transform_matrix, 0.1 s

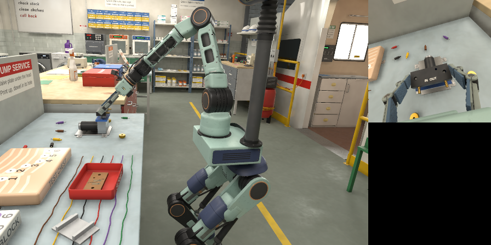R 522 -258 122, 69 -4 -72, -6 -100 0, 107. Base. Camera 397 1007 455, -21 -93 -31, -98 21 5
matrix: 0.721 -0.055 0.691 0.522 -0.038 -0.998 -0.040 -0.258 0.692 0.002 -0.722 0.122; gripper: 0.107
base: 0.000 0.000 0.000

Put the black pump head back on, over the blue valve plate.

matrix: 0.721 -0.060 0.691 0.521 -0.040 -0.998 -0.045 -0.257 0.692 0.005 -0.722 0.122; gripper: 0.099
